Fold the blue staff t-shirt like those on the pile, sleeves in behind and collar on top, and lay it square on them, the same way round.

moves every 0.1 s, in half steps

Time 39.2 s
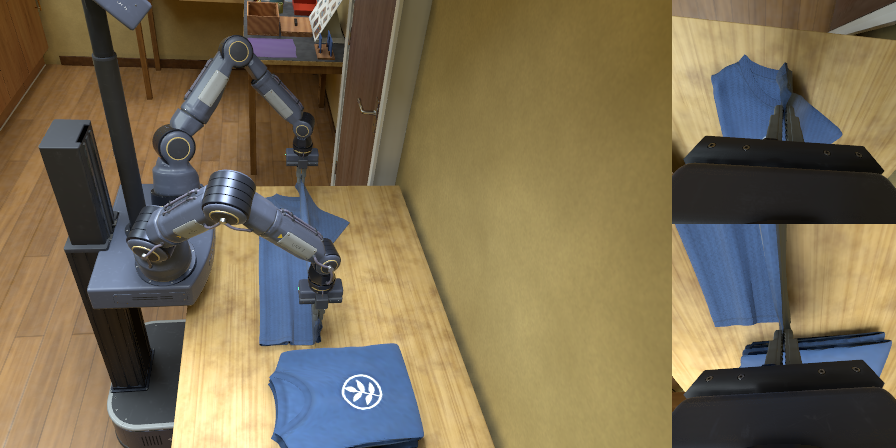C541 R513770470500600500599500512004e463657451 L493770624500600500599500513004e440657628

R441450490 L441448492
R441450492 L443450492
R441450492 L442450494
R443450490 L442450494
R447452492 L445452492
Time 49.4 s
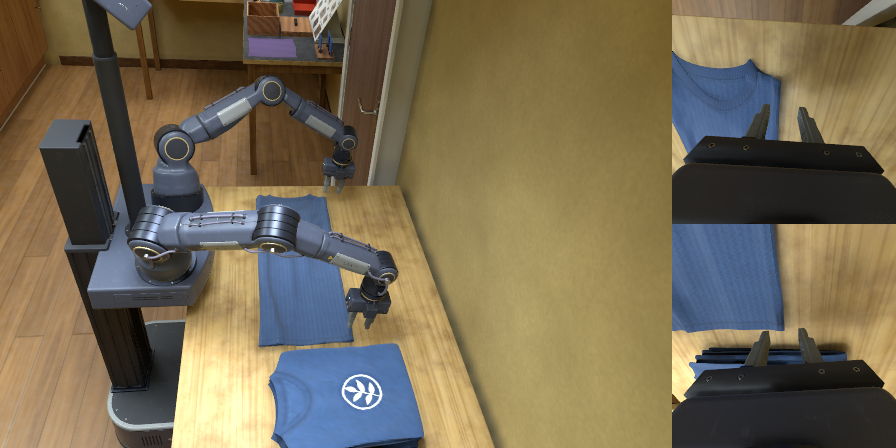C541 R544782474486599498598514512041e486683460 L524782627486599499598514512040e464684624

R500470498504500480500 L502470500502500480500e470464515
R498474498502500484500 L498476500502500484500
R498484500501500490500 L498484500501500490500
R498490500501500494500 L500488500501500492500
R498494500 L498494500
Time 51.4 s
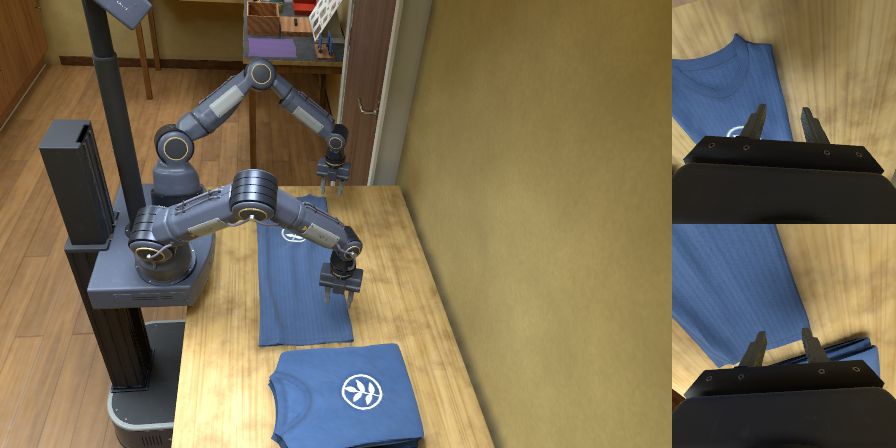C541 R527774487500600500598500481051e474663462 L523774611499600500598501480050e459672622

R445494544500530500500e485474529 L494494445500530500500
R443494546500532502504 L494494445500530498505
R440494550500534502500 L492494441500532498500
R442496550500534500500 L492496439500534500500
R442498554500534500500 L493498435500536502500
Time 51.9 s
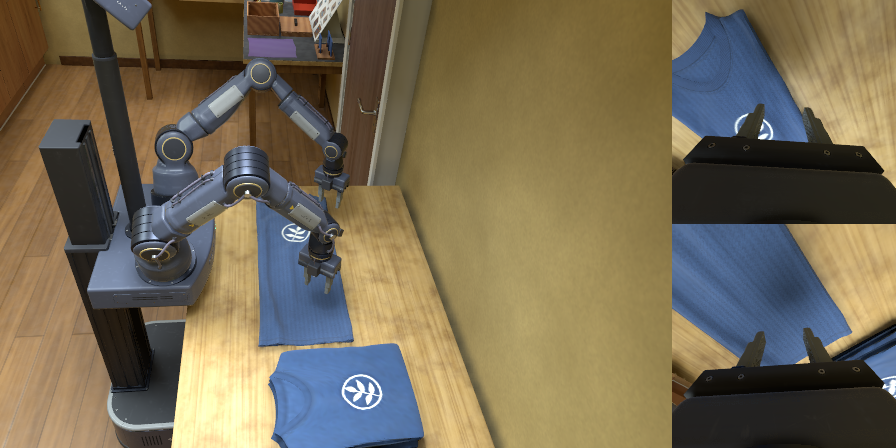C541 R512773500500600500587500452055e469655472 L521773595500600501587500451055e460670617

R442498554500534500505 L493500437500534500504
R439498560500536500500 L491502433498534500500
R439500562500536500500 L489504432498534500500
R441504562500534500500 L491506435500534500500
R443506560500534500504 L491506435500534500504
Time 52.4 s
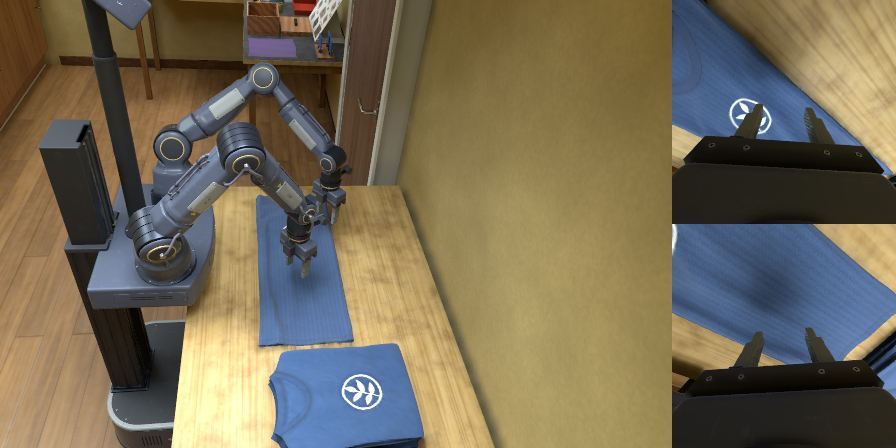C541 R497773517500600500567499426060e464650486 L519774577500600500567500426059e464671611

R443506560502534502500 L491508437500534500500
R447506559502532502500 L492508443500532500500
R454508553500530500500 L492508445500530500500
R456510552500530500503 L493508449500530500504
R463510546500528500500 L495510457500528500500
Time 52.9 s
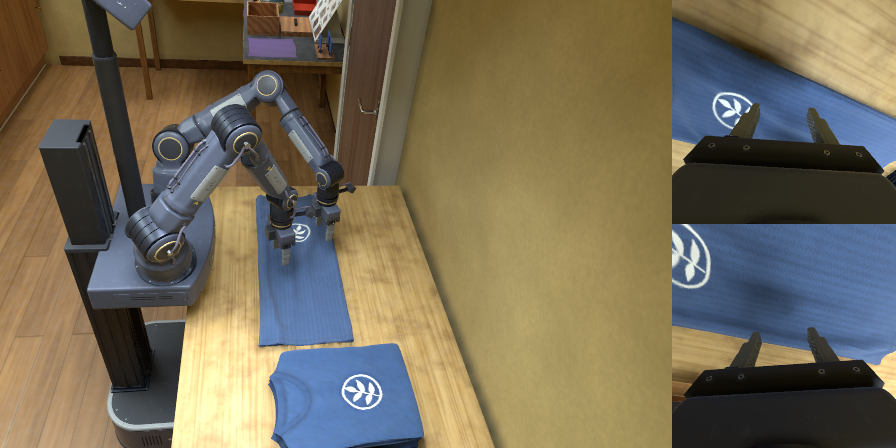C541 R484776533500600500541500409067e459649502 L517776561499600501541501409067e469674604

R469510541500526500500 L496512461498524500500
R476512536502522500500 L495514467498522498500
R481516528502520500503 L497518474500520498500
R484520522500518500500 L496522477500518500500
R488524519500514500500 L498522482500516500503
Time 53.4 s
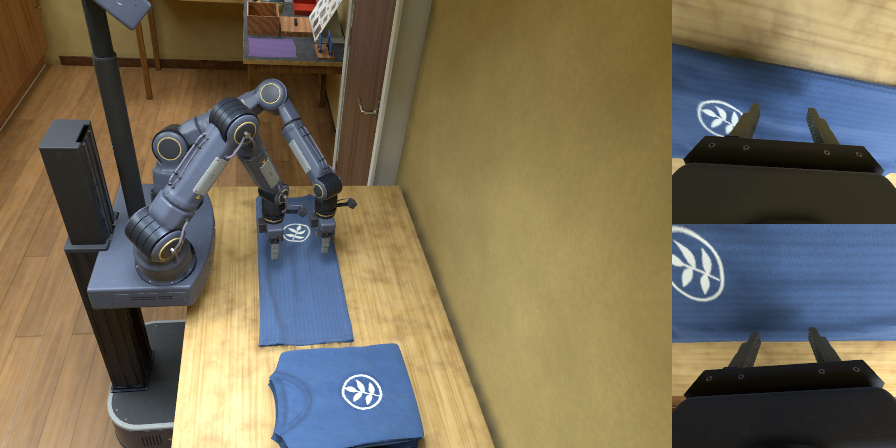C541 R478780542500600500521500402070e456651514 L517781553500600500521500402067e472678599

R490524515500512500500 L500518486500512500500
R491520511500510500500 L499514488500510500500
R493512509 L497510492
R495506506502504498500 L497506494500504500500
hold
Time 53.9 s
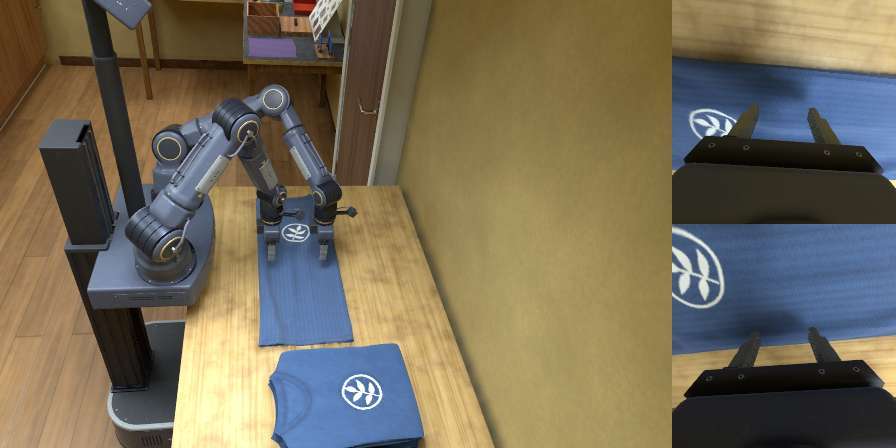C541 R476785545500600500512500401070e457654519 L517785550499600500513500401070e474681597

R498500500500500500500
hold
hold
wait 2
R498502498 L498500500
R498506498 L498506500
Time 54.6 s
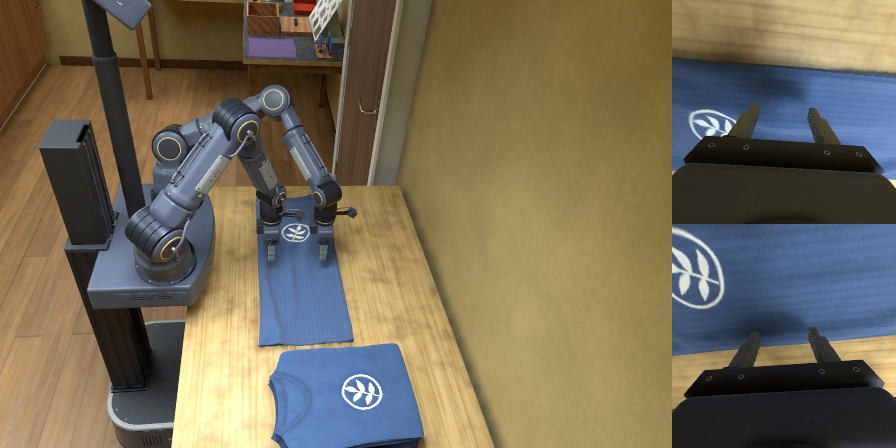C541 R476785545500600500512500401070e457655520 L517785550500600500513500401070e474681597

R500510498 L500510500
R500510500 L500510500
R500510500 L500510500
R498510498 L498510498
R498510498 L498510498
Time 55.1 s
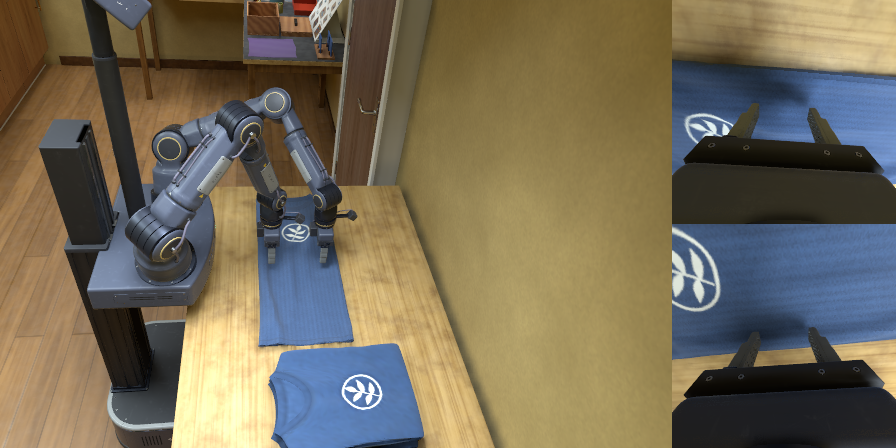C541 R476788545500600500512500401070e458657521 L517789550499600500513500401070e475683597

R498510498 L500508498500500498500
R500510498 L500508500
R500510498 L498510500
R500510500 L500510500
R500510500 L500508498
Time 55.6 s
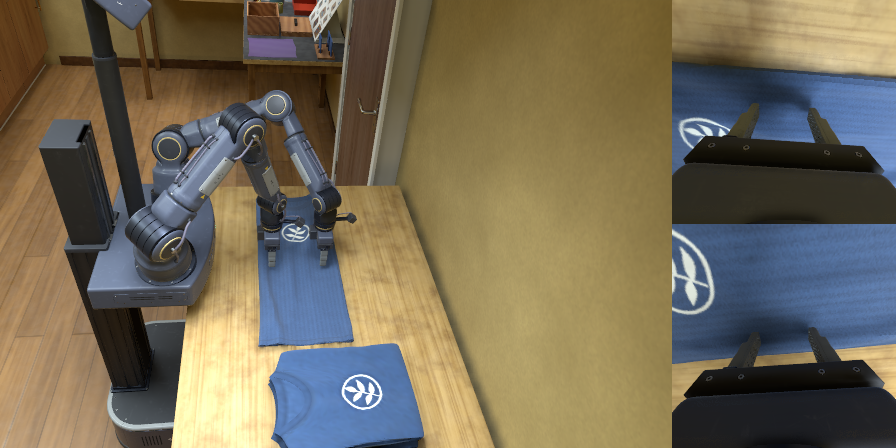C541 R477791545500600500512500401070e460659523 L517792550500600500513500401070e476685596

R498510500 L498510498
R498510500 L498510500
R500510498 L500510500
R500510498 L500510500
R500510500 L500510500
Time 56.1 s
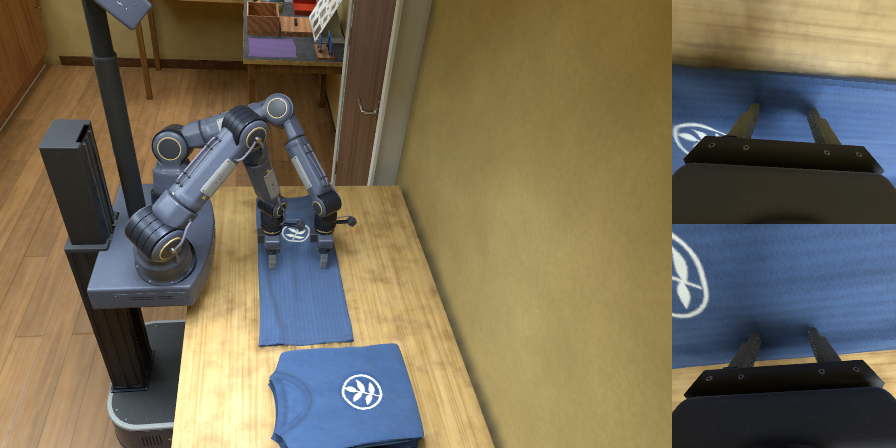C541 R477795545500600500512500401070e461662524 L517795550500600500513500401070e476687596

R500510500 L500508500
R498510498 L500508498
R498510498 L500510498
R498512498 L500510500
R498498498 L498498500
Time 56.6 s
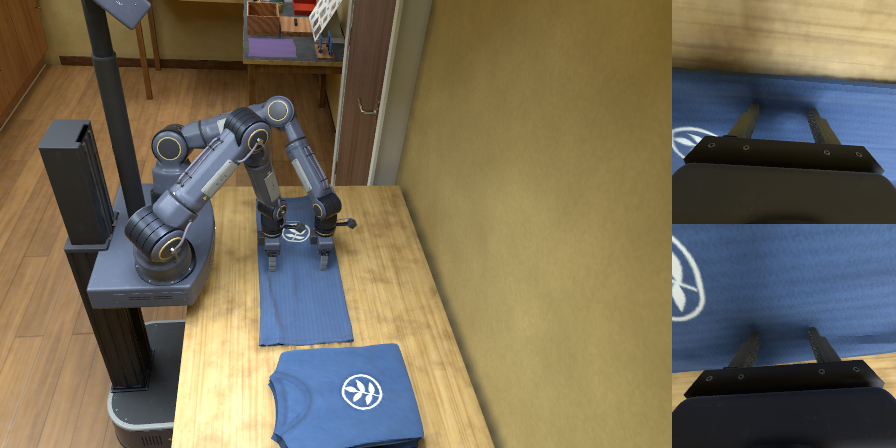C541 R477797545500600500513500401070e462664526 L518797550500600500513500401070e477689595

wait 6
R498502500 L498502500
hold
R498502498 L498504500
R498504498
hold
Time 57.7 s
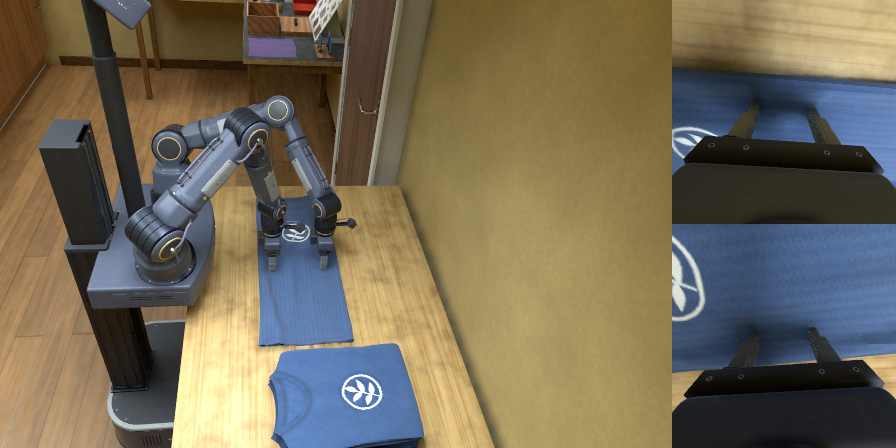C541 R477797545500600500512500401070e462663525 L518797550500600500513500401070e477688595

hold
hold
R498504498500500500496 L498504500500500500496
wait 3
L498504500500500500497
hold
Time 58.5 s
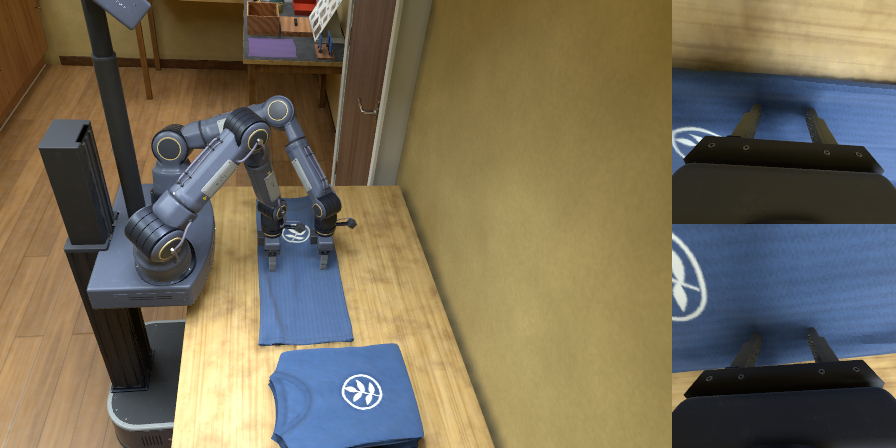C541 R477797545500600500513500401066e462663525 L518797550500600500513500401064e477688595

R498504500500500500496 L498504500500500500497
hold
R498502500500500500497
hold
R498504500500500500497 L498506500500500500496
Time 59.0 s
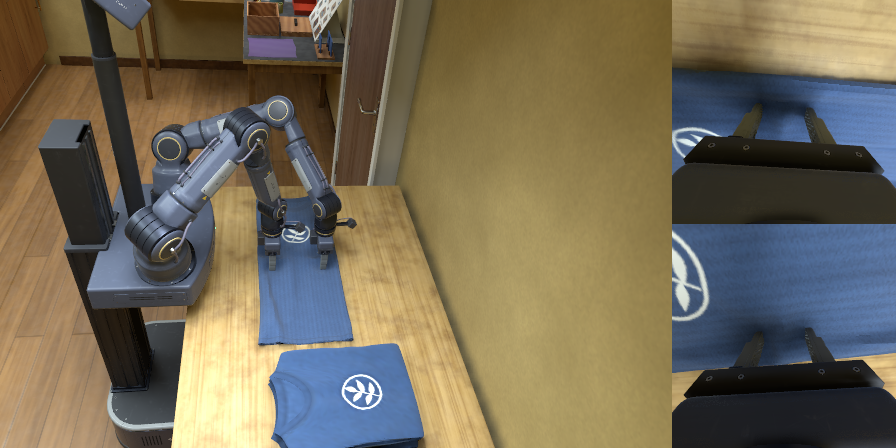C541 R477797545500600500513500401060e462663526 L518797550500600500513500401061e477688595

L498504500
L498504500500500500497
hold
R498504498500500500496 L498504500500500500497
hold
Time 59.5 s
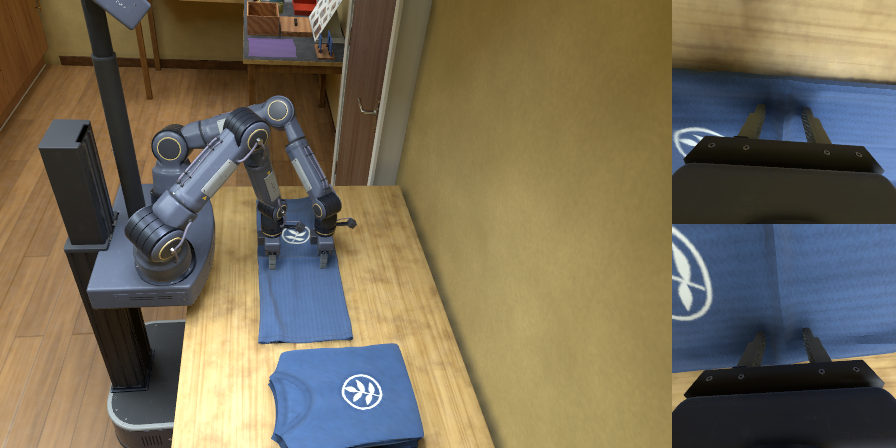C541 R477797545500600500513500401054e462663526 L518797550501600500513500401053e477689595

R498504498500500500497
hold
R498504500500500500497 L496506500500500500496
hold
L496504500500500500497
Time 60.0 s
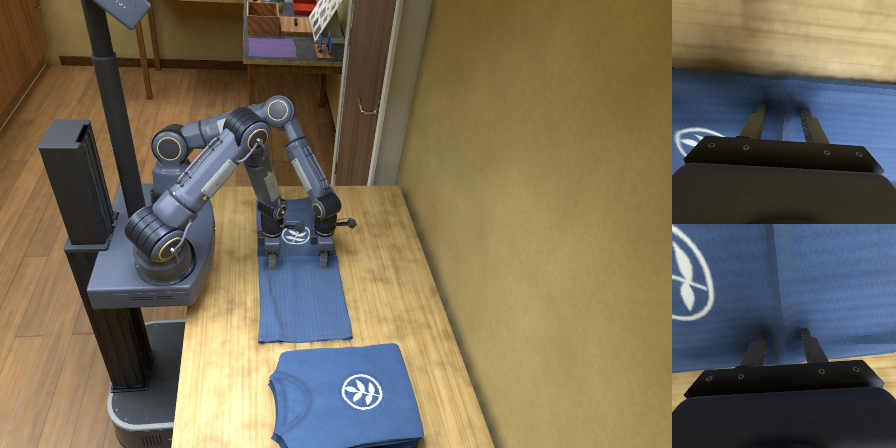C541 R477797545500600500513500401048e462663526 L518797550501600500513500401049e477688595

hold
R498504498500500500496 L498504500500500500497
hold
R498502498500500500497
L498506500
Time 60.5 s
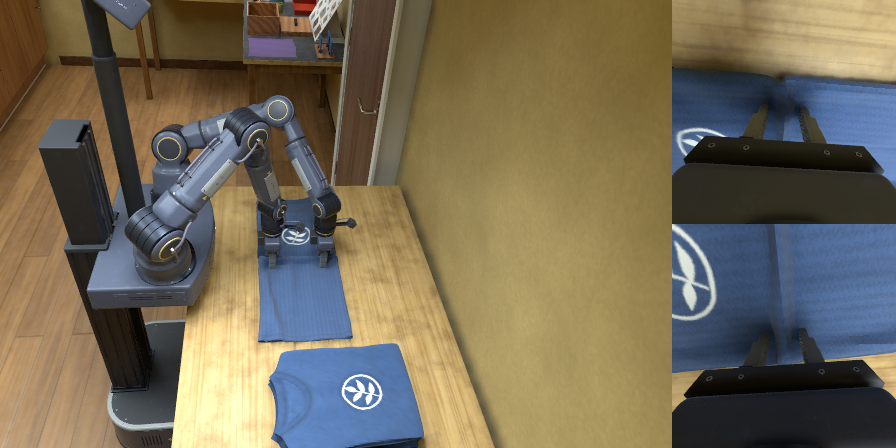C541 R477797545500600500513500401042e462663526 L518797550501600500513500401044e477688595

R498504500500500500497 L496506500500500502495
L496504500
R498504500500500500495 L498504500500500500495
hold
R498504498500500500495 L496506500500500500495
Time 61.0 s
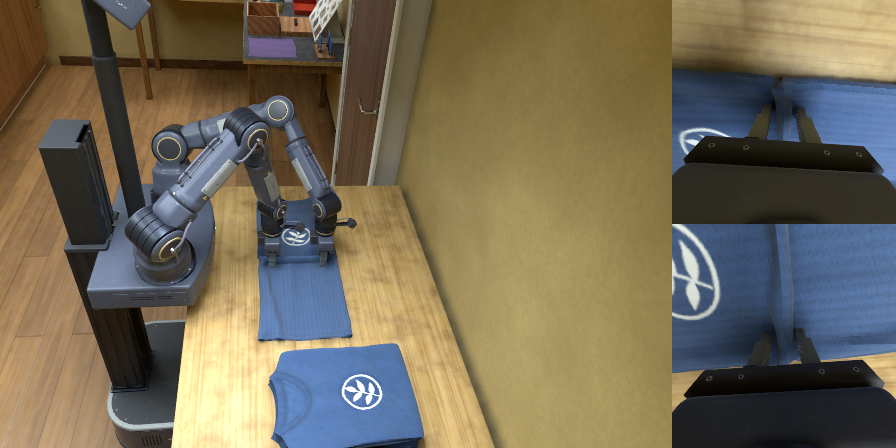C541 R477797545500600500512500401035e462663526 L518797550501600500513500401035e477689595

hold
R498504498500500500495 L496504500500500500495
hold
R498504500500500500495 L498506500502500500495
hold
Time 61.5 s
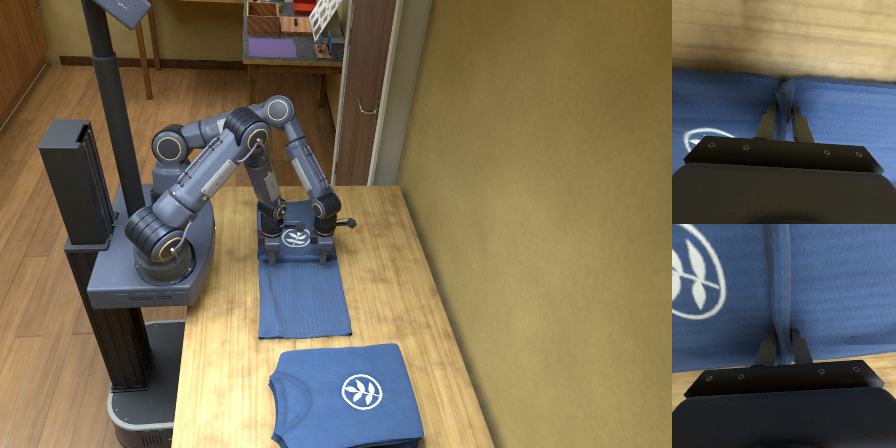C541 R477797545500600500512500401022e462663526 L518797550501600500513500401022e477688595

R498504498500500500495 L498504500500500500495
hold
R498504498500500500495 L496504500500500500495
hold
R498504498500500500495 L498506500500500502496
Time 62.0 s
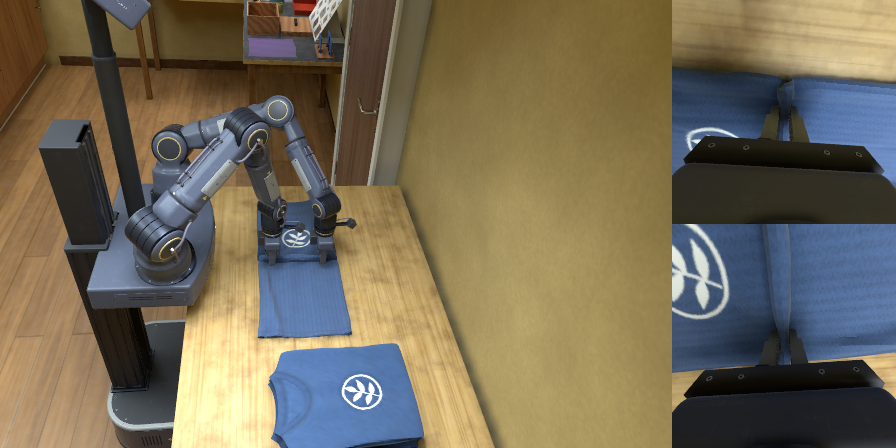C541 R477797545500600500513500401014e462663525 L518797550501600500513500401014e477688595

hold
R498504500500500500496 L496504500500500500496
hold
R498504500500500500495 L498506500500500500495
R498504500500500500495 L498506500500500500495
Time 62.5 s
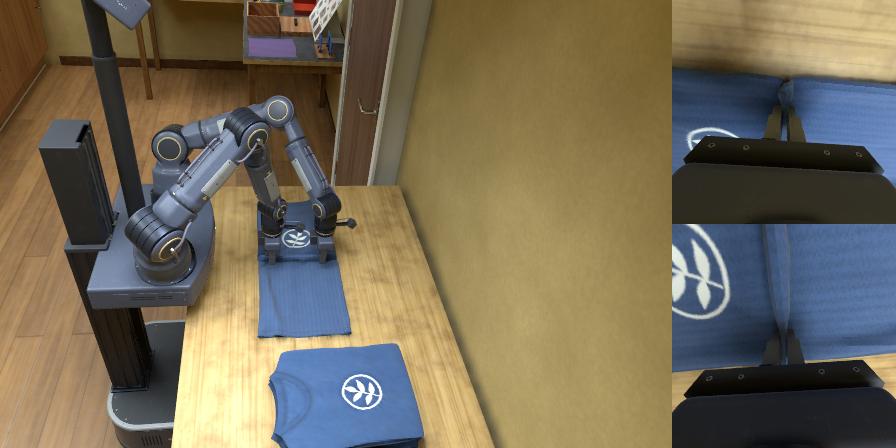C541 R477797545500600500513500401008e462663525 L518797550501600500513500401008e477688595

hold
L496504500
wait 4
L498506502
hold
hold
hold
R498502498 L496502502500500502500
R498500498498500502500 L496500502
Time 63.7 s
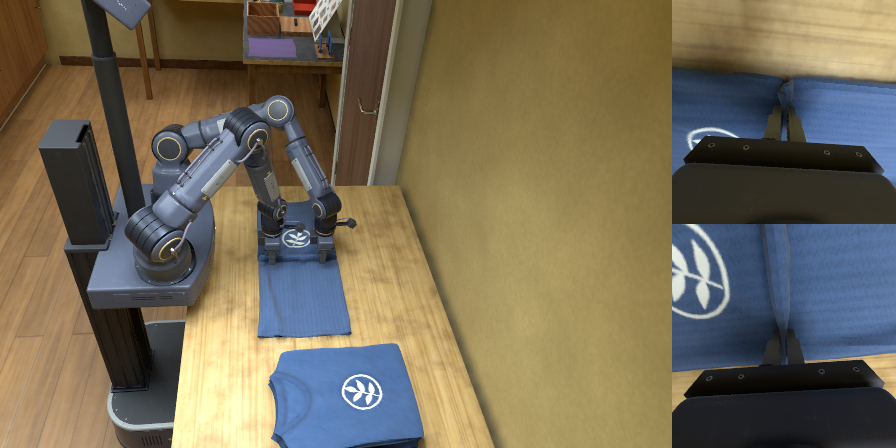C541 R477796545500600500513500401008e462663525 L518797550500600500513500401008e477688595

R498496500 L498498500
R498492500500500500500 L498492500
R496486500 L498486500
R496482500 L498482500
R498478500 L498478500
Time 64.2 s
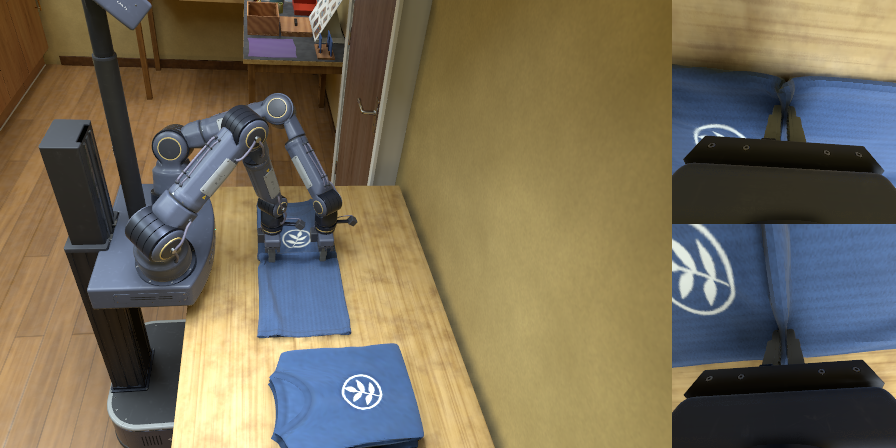C541 R477793545500600500513500401008e461661524 L518794550500600500513500401007e476687596

R498476500 L500474500
R498472500 L500470498
R498468500 L498468498
R496468498 L498466498
R496464498 L500464500
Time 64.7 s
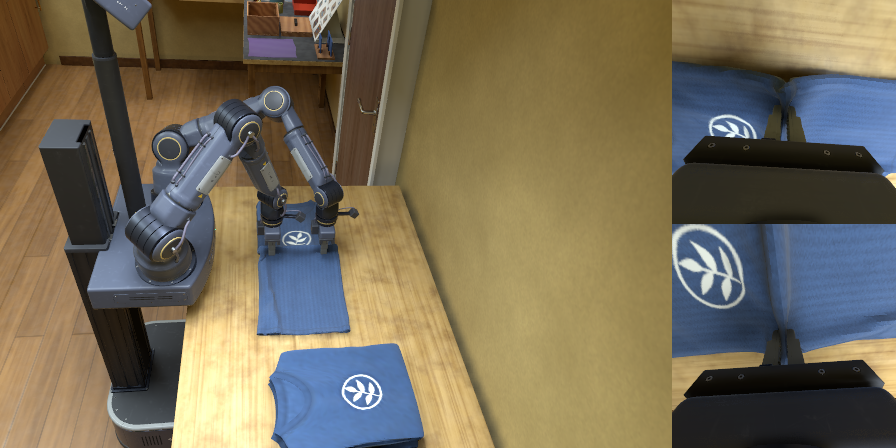C541 R477785545500600500513500401008e458655520 L518785550500600500513500401007e474682597

R498462498 L500462500
R498458500 L500458500
R498454500 L498454500
R498454500 L498452500
R498452500 L498452498
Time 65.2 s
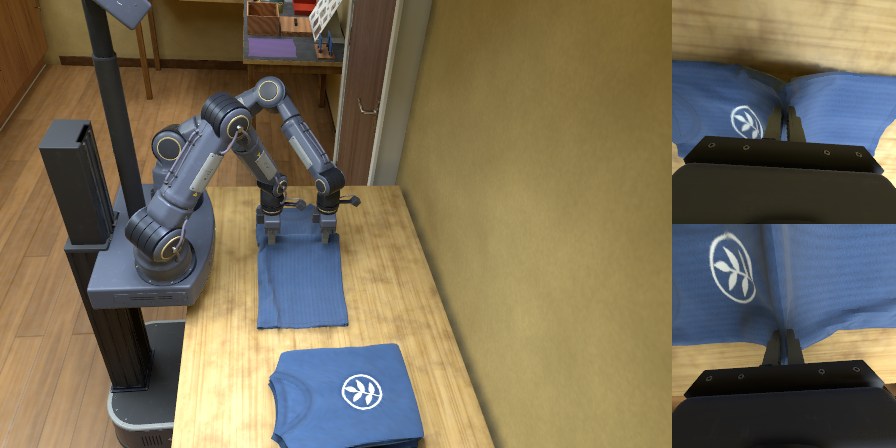C541 R477773545500600500513500401008e452648513 L518773550500600500513500401007e471676599

R498450500 L500452500
R498448500 L500446500
R498446500 L498446498
R498444500 L498444498
R498446498 L498446500
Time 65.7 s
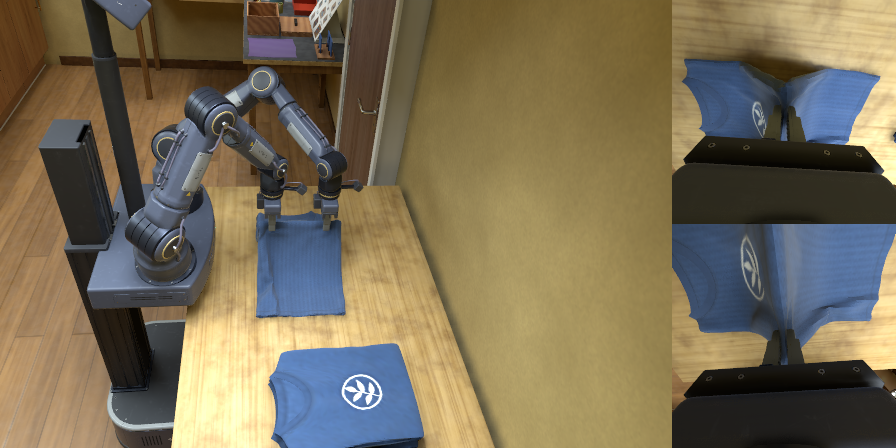C541 R477758545500600500513500401008e445641505 L518759550500600500513500401007e467669600

R498444498 L500444500
R498444500 L500442500
R498444500 L498442498
R498444500 L498444500
R498442500 L498442500
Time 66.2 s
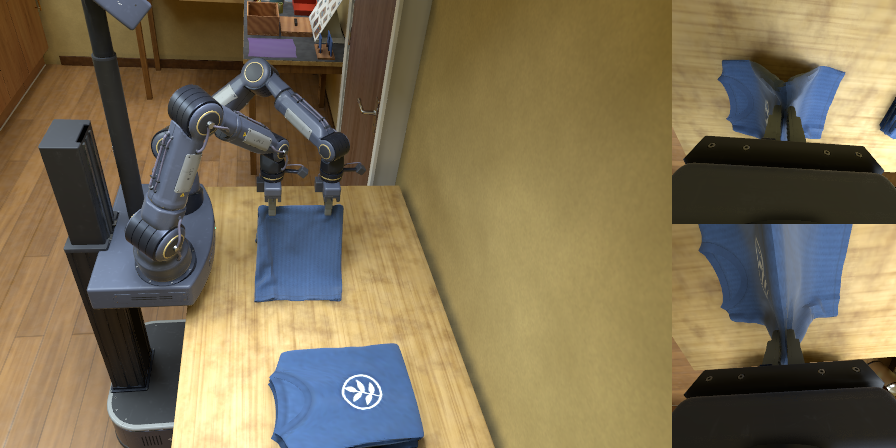C541 R477743545500600500513500401008e439637496 L518743550500600500513500401007e462663600

R498442500 L498440500
R498442500 L498442498
R498444500 L498444498
R498446500 L498446500
R498446500 L498446500
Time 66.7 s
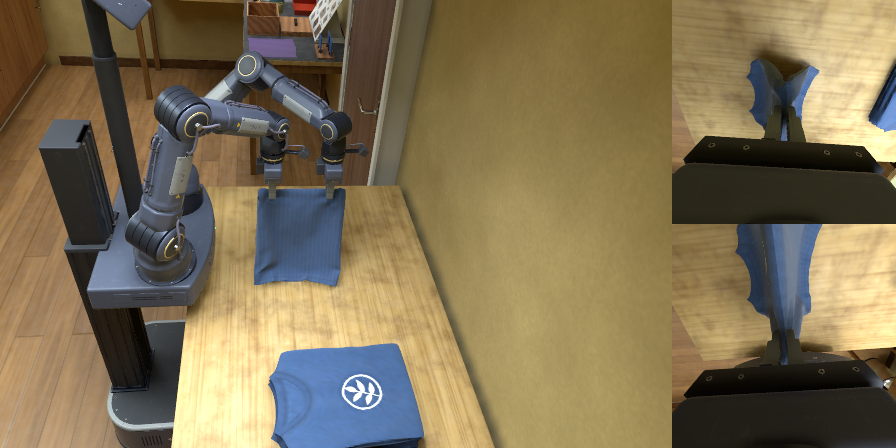C541 R477727545500600500513500401008e434634490 L518728550500600500513500401007e458658599

R498448500 L498448500
R498448500 L498448500
R498452498 L498450500
R498454498 L500452500
R498454500 L498454500502498500500
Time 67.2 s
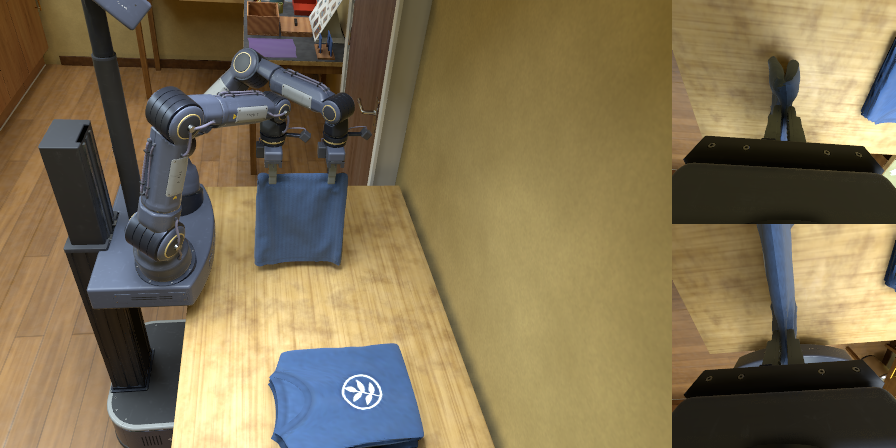C541 R477714545500600500513500401008e431633485 L519714550500600500513500401007e456656598

R496456498500498500500 L496458500
R494460495500494500500 L494462501500496500500
R495464493500494500500 L492462501500494500500
R491466491500492500500 L490464503500490500500
R489468489500488500500 L488468503500488500500
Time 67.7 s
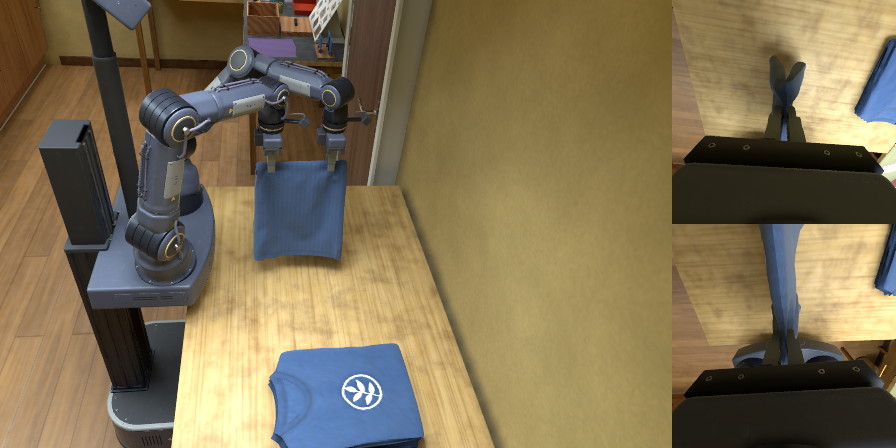C541 R476704543500600500519500402008e429633482 L517704551500600500519500402007e454653596

R489470487500486500500 L485470504500488500500
R488474485498486500500 L483472506500486500500
R486478480498484500500 L479476508500482500500
R486480480500482500500 L477482506500480500500
R486484478500480500500 L475484505500480500500
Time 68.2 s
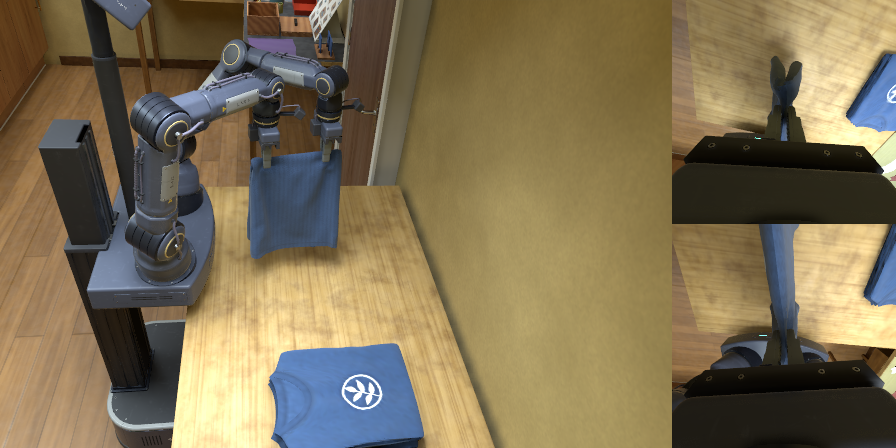C541 R473697538500600500533500406008e426632477 L512698553500600500534500406007e449650597

R484488478500478500500 L473486507500478500500
R484492476500476500500 L471490509500476500500
R485494474500474500500 L467494509500474500500
R485496474500472500500 L465496506500474500500
R484498476500472500500 L463498506500472500500
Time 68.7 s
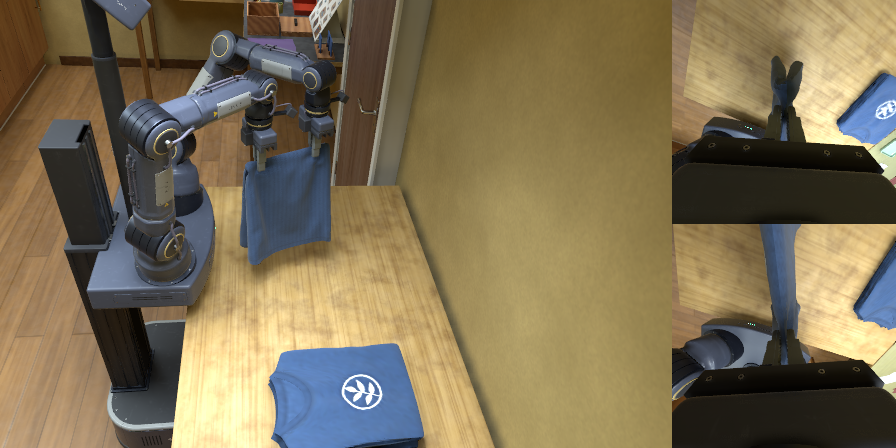C541 R469696532500600500555500417008e423633469 L504696555500600500555500417007e442645601

R487498474500472500500 L461498508502472500500
R487498474500472500500 L459498508502472502500
R487498474500470500500 L457498505500470500500
R487498474498470500500 L457498505500470500500
R489498475498470500500 L455498505500468500500
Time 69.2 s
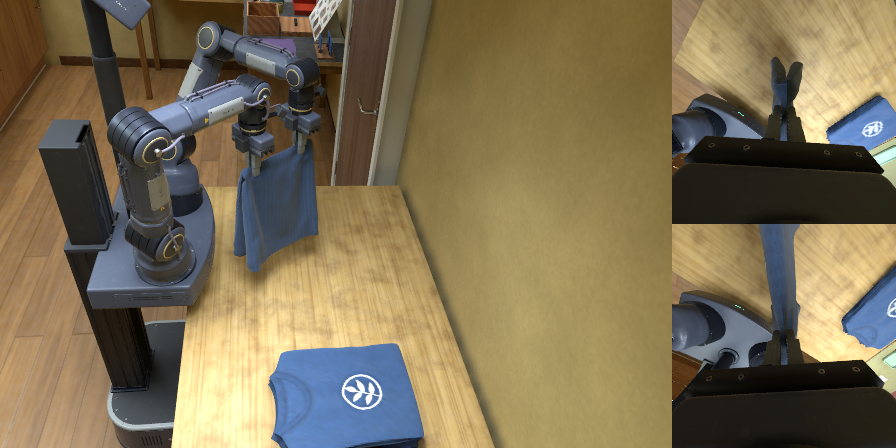C541 R466696525500600499576500435008e420633463 L493696557500600500576500435007e432641604

R488498477500468500500 L453498503500468500500
R490498477500468500500 L453498503500470500500
R490500477500470500500 L452498501500470500500
R492500481500470500500 L454498499500470500500
R492498483500472500500 L454498499500472502500
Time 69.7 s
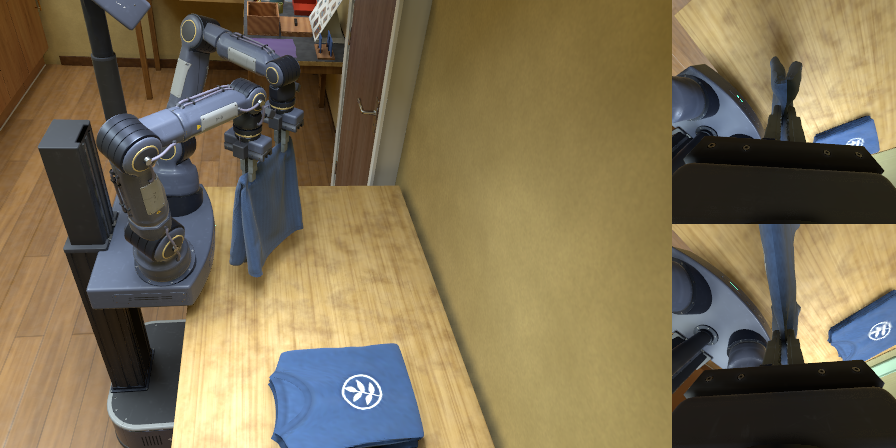C541 R464696519500600500592500460008e417635457 L481696557500600500591500460007e421637606

R492498483500472500500 L454498499500472502500
R494498485500472500500 L456498499500472500500
R493498487500472500500 L456498497500472500500
R493498487500474500500 L458498496500474500500
R495498489500476500500 L460498494500476500500
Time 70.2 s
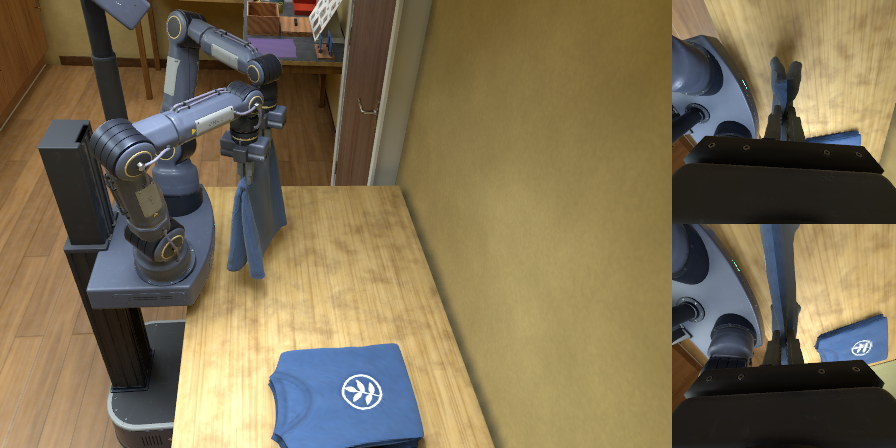C541 R462696515499600500599501484008e414636454 L469696557500600500599500484007e411635608

R495500489500478500500 L462498494500478500500
R495500491500480500500 L464498494500480500500
R495498493500482500500 L466498494500482502500
R494498495500482500500 L470498495502482500500
R496498496500484500500 L472500495502484500500
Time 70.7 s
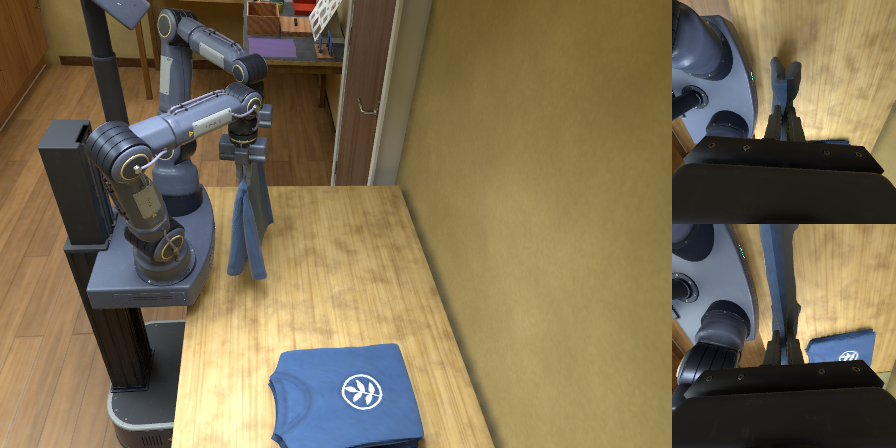C541 R462696513499600500600501502008e413636453 L460696555500600501600500502007e405635609

R496498496500486500500 L476498495500486500500
R496498496500488498500 L480498496500488500500
R496498498500490498500 L482498496500490500500
R496498498500492500500 L486498497500492500500
R498500500500494500500 L490498499500494500500
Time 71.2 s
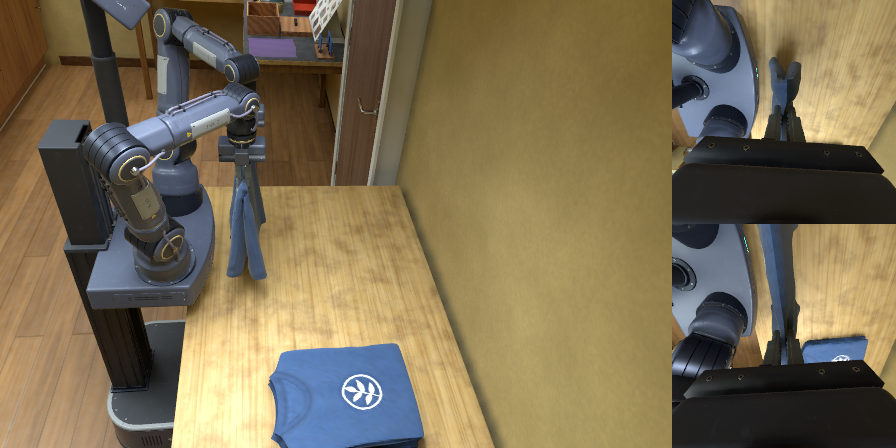C541 R461696513500600500599500512008e412637452 L456696554500600500599500512007e402635609

R498500500 L494500499
hold
hold
hold
L498498500500498500500
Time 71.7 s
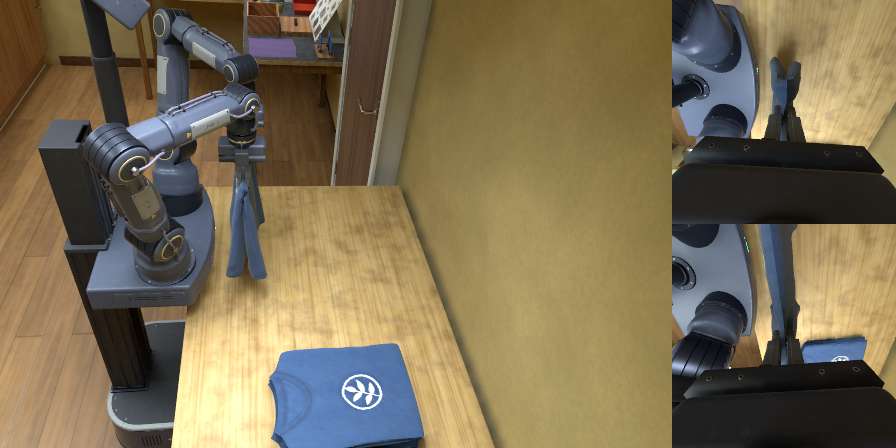C541 R461696513500600500599500512008e412637452 L456696554500600500599500513007e401635610

hold
hold
hold
hold
hold
hold
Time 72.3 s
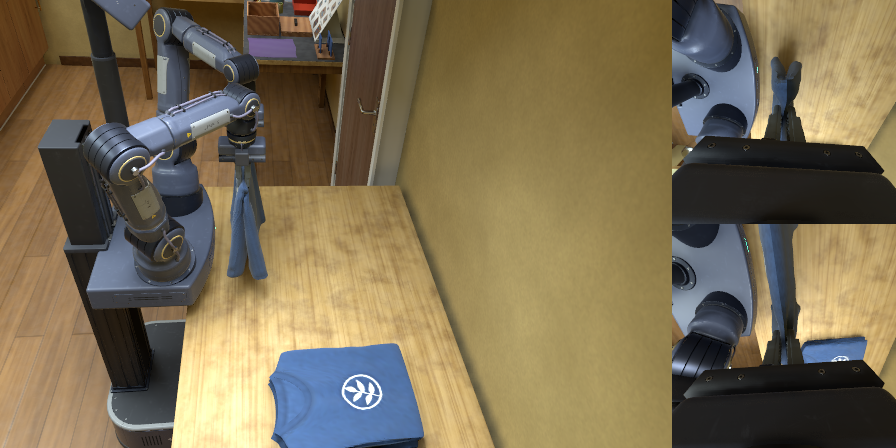C541 R461696513500600500599500512008e412637452 L456696554500600500599500513007e401635610

hold
hold
hold
hold
hold
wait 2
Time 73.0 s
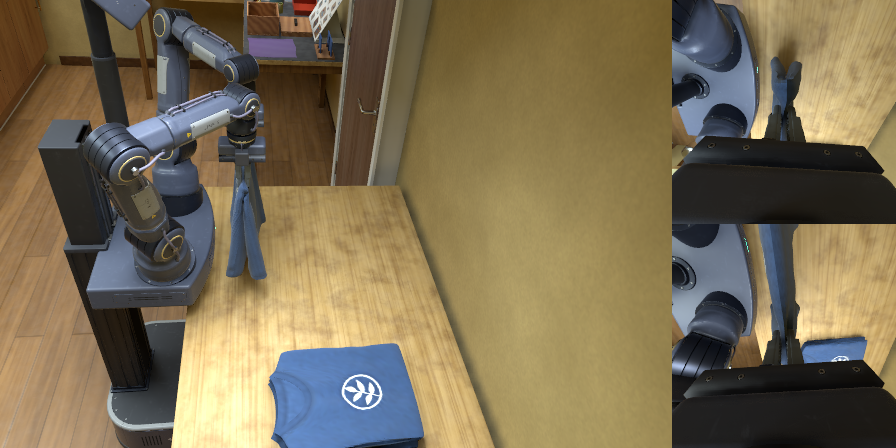C541 R461696513500600500599500512008e412637452 L456696554500600500599500513007e401635610

hold
hold
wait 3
B500496500
B501489500
R498498496500498500500 B502481500
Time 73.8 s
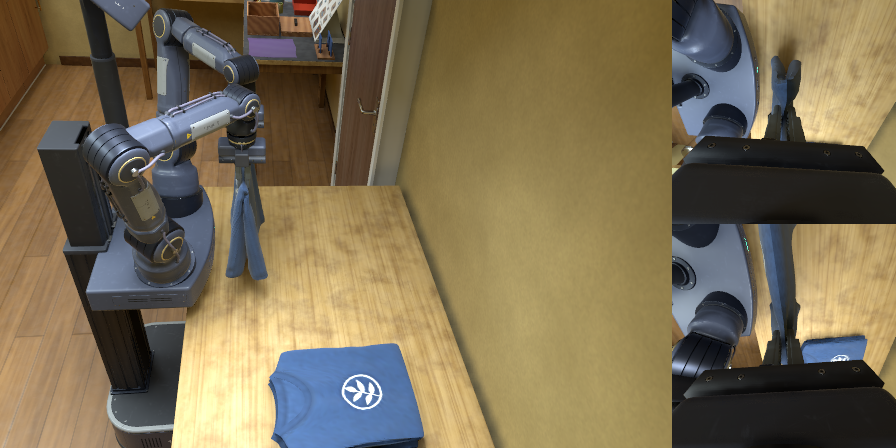C541 R462696510500600500599500512008e413637450 L456696552500600500599500513007e402635608

B503472500
B504465501
B505458501
B505452500
B506445500
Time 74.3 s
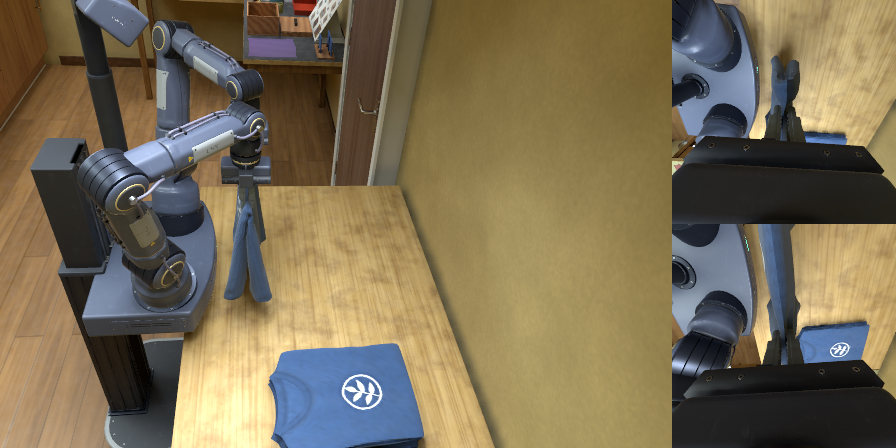C541 R467696488500600500599500513008e418637429 L462696529500600500599500513007e406635587

B506441501
B507436501
B507435500
B507431501
B507430501
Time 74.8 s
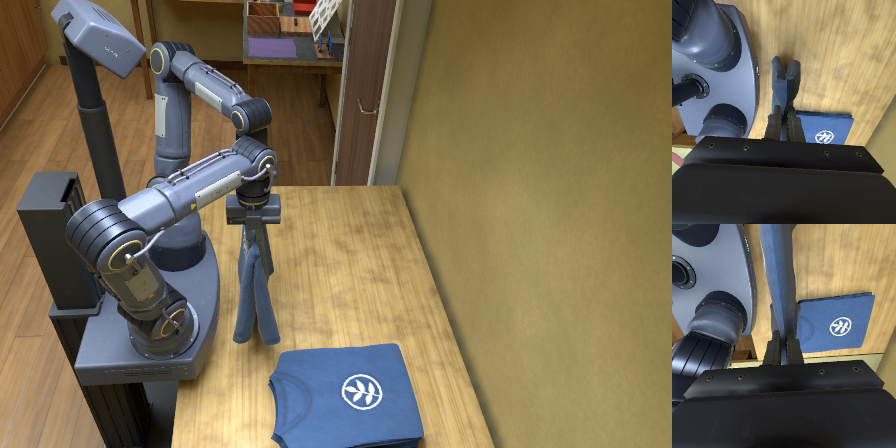C541 R476696453500600500599500513008e426637395 L470696494500600500599500514007e414635553

B507432500
B507433500
B507435501
B506439501
B506444501
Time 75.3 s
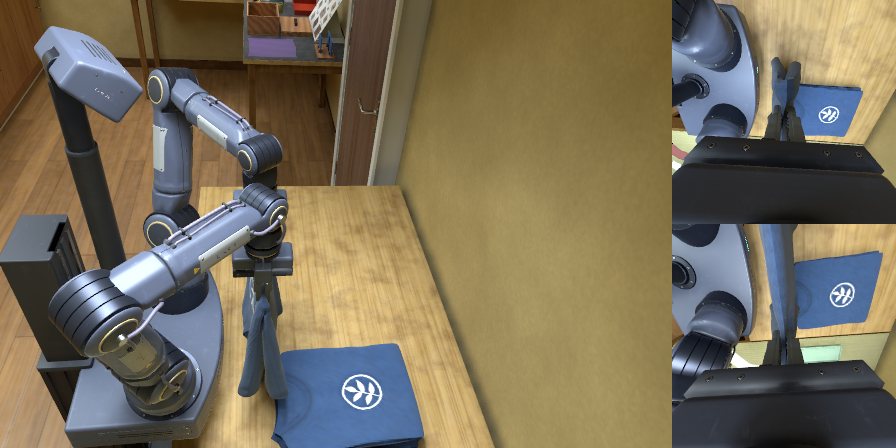C541 R484696417500600500599500514008e435637359 L479696458499600501599500514007e423635517

B506449501
B505453500
B504461500
B503469500
B503476500
